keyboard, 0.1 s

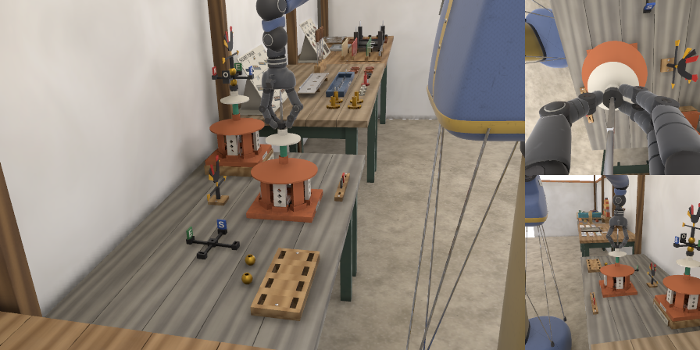R 32 480 1622, 3 100 -1, -90 3 44, 23, tips 0 -25 176, 15 19 178, -15 20 177. Base. Camera 784, -2 38 93, 100 6 0

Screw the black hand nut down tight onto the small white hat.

> q2 x14 thumb 0 -8 2 index 0 7 2 middle 0 5 1
